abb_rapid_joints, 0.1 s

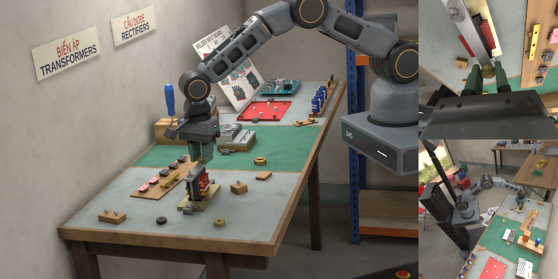R joints 1 50 73 0 57 136, 626 -12 101, 1 0 -100, 68 -73 1, 26. Torso joints 501. Base. Camera 948 1360 644, -23 -91 -33, -95 28 -10
MoveAbsJ [1.1,49.6,73.1,-0.3,56.7,136.0], vmax, fine, tool0;
g_MoveTo 26.0;
Set_torso [501.3];
Set_base [0.0,0.0,0.0];

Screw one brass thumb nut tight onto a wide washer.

MoveAbsJ [1.2,49.7,72.9,0.0,56.7,156.7], vmax, fine, tool0;
g_MoveTo 40.0;
